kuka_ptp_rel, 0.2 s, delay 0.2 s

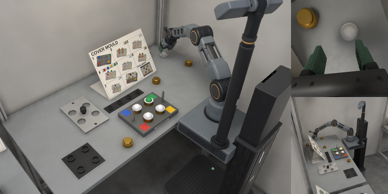R joints 23 53 67 9 29 -15, 690 -253 968, 51 -13 -85, -26 -96 -1, 61. Torso joints 544. Base. Camera -421 1027 1967, 54 -53 -65, -70 -72 1

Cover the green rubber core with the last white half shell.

PTP_REL {A1 0.37, A2 1.58, A3 -2.15, A4 0.09, A5 0.49, A6 -0.51}
